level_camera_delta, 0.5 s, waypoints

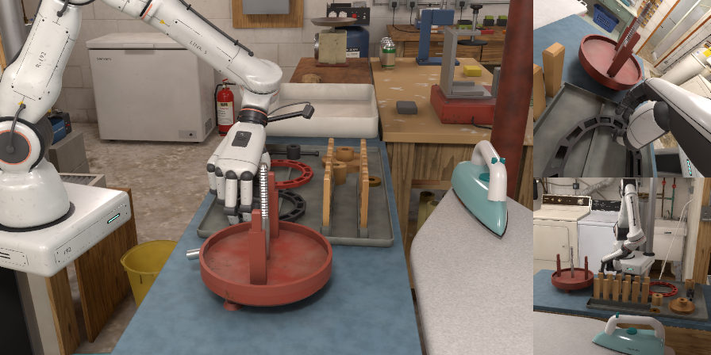R -45 507 1025, 1 100 -1, -37 0 -93, 34, tips 21 39 176, 34 94 178, 9 94 178, -14 57 94, -30 55 85. Base. Camera 538, -1 38 93, 100 2 0

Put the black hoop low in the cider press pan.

R500506500500500500491t500505500i500495500m500496500r500501500l500500500 B500500500
